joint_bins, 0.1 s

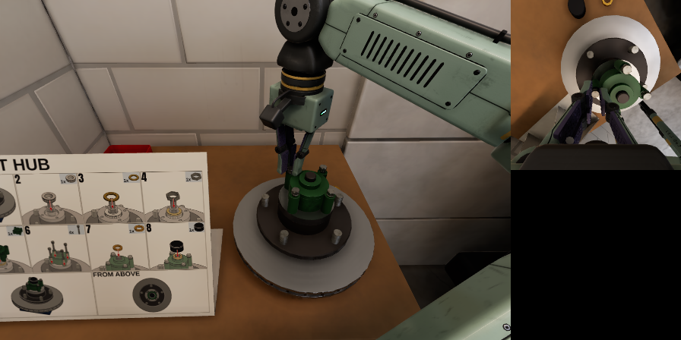R joints 72 117 -62 110 126 -104 88, 597 -41 207, 0 0 -100, -61 -79 0, 12. Torso joints 600. Base. Camera 241 5 489, 76 5 -64, 7 -100 0

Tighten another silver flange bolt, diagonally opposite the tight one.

128 126 129 128 127 127 170 14 128 128 128 128
